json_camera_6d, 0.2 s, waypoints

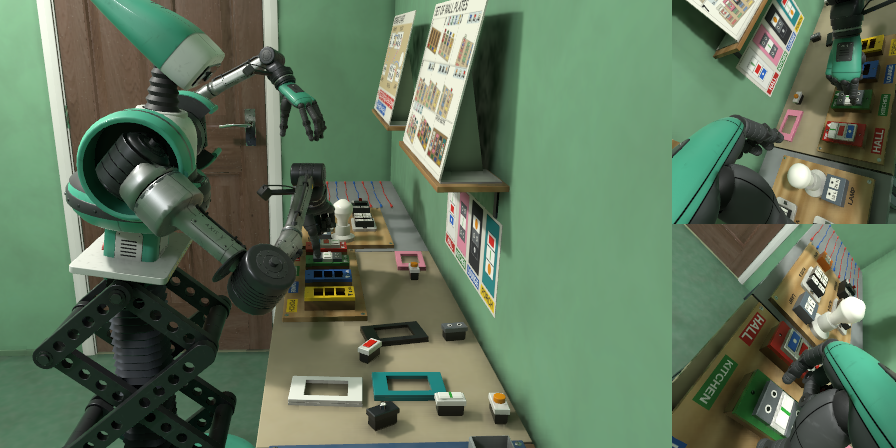R -45 54 1446, 17 95 28, -4 -27 96, 41, tips 15 8 124, 15 84 126, 7 44 68, -10 42 60, -22 40 54. L -103 -240 1637, 2 96 29, -73 -19 65, 96, tips 15 12 123, 21 -106 124, 4 -106 125, -13 -107 122, -28 -104 102. Base. Camera 546, 0 -96 -29
{"right": {"position": [-0.045, 0.054, 1.446], "rotation": [-0.985, 0.170, 0.010, -0.038, -0.274, 0.961], "gripper": 0.041, "thumb": [0.015, 0.008, 0.124], "index": [0.015, 0.084, 0.126], "middle": [0.007, 0.044, 0.068], "ring": [-0.010, 0.042, 0.060], "little": [-0.022, 0.040, 0.054]}, "left": {"position": [-0.103, -0.240, 1.637], "rotation": [-0.679, 0.228, -0.698, -0.734, -0.186, 0.653], "gripper": 0.096, "thumb": [0.015, 0.012, 0.123], "index": [0.021, -0.106, 0.124], "middle": [0.004, -0.106, 0.125], "ring": [-0.013, -0.107, 0.122], "little": [-0.028, -0.104, 0.102]}, "base": [0.000, 0.000, 0.000]}

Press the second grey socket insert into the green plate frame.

{"right": {"position": [-0.042, 0.060, 1.426], "rotation": [-0.999, 0.044, -0.025, -0.034, -0.224, 0.974], "gripper": 0.041, "thumb": [0.015, 0.008, 0.124], "index": [0.015, 0.085, 0.126], "middle": [0.006, 0.044, 0.073], "ring": [-0.010, 0.042, 0.064], "little": [-0.022, 0.040, 0.057]}, "left": {"position": [-0.102, -0.240, 1.637], "rotation": [-0.679, 0.228, -0.698, -0.734, -0.187, 0.653], "gripper": 0.096, "thumb": [0.015, 0.012, 0.123], "index": [0.021, -0.106, 0.124], "middle": [0.004, -0.106, 0.125], "ring": [-0.013, -0.107, 0.122], "little": [-0.028, -0.104, 0.102]}, "base": [0.000, 0.000, 0.000]}
